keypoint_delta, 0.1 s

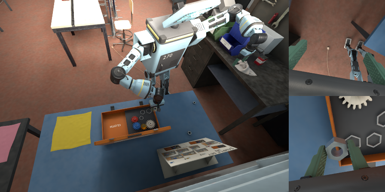R 138 937 538, -1 100 -1, -96 -1 -29, 41. L 808 663 840, 0 100 0, -88 0 -48, 110. Base. Camera 1041, 4 81 58, 100 -5 0

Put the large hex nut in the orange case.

R467517516486500493515500506 L500500500 B500500500
